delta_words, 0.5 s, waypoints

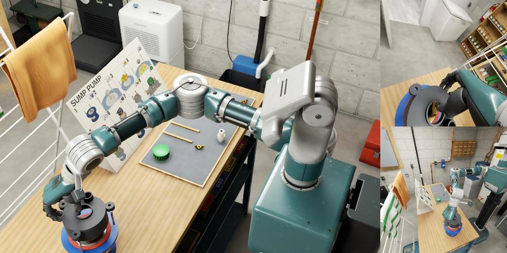R -336 997 696, 13 99 1, -98 13 -14, 32, tips 16 23 124, 24 70 125, 6 70 125, -10 43 55, -22 41 51. Base. Camera 1194, -1 70 72, 100 1 0

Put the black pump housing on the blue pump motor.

R right 1 down 4 tipaway 0 close 15t501516496i499491498m500493497r500499500l501500501 B500500500
